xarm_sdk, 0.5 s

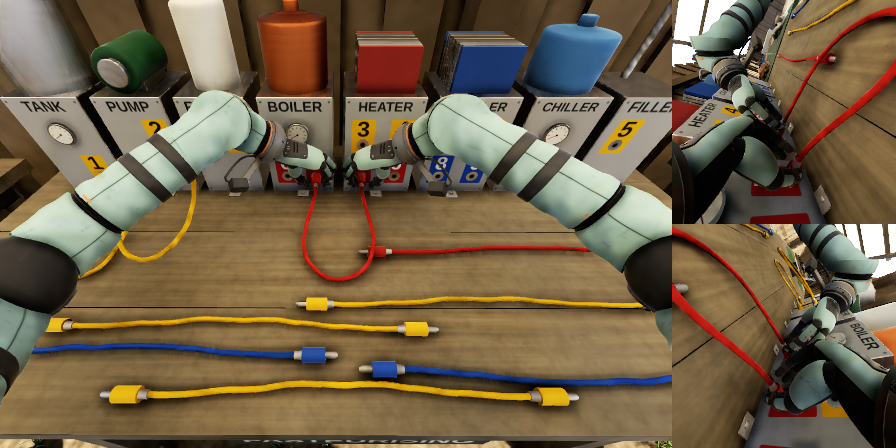R 698 -52 53, 39 10 -91, 10 98 15, 23, tips 12 22 105, 18 57 106, 3 57 105. L 699 40 53, 38 -13 -92, -3 99 -15, 22, tips 12 -22 104, 18 -56 105, 3 -57 106. Base. Head 0 27. Camera 252 0 392, 70 0 -71, 0 -100 0
right.set_servo_cartesian([697.7, -51.6, 53.3, 170.9, 22.2, 171.0])
right.set_gripper_position(237)
right.move_thumb(12.5, 21.8, 104.7)
right.move_index(17.7, 56.6, 105.7)
right.move_middle(3.2, 57.2, 105.3)
left.set_servo_cartesian([699.1, 39.9, 53.2, -170.8, 22.0, -174.9])
left.set_gripper_position(234)
left.move_thumb(12.4, -21.6, 104.5)
left.move_index(17.6, -56.2, 105.5)
left.move_middle(3.4, -56.7, 105.5)
base.move(0.0, 0.0, 0.0)
head.move(0.0, 27.1)

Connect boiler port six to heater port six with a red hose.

right.set_servo_cartesian([663.0, -105.6, 119.2, 171.9, 21.0, 156.6])
right.set_gripper_position(236)
right.move_thumb(12.4, 21.6, 104.9)
right.move_index(17.6, 57.1, 105.7)
right.move_middle(3.1, 57.5, 105.3)
left.set_servo_cartesian([664.7, 39.8, 123.5, -171.8, 20.9, -155.0])
left.move_thumb(12.4, -21.8, 104.5)
left.move_index(17.6, -56.1, 105.5)
left.move_middle(3.5, -57.0, 105.6)
head.move(0.1, 27.2)
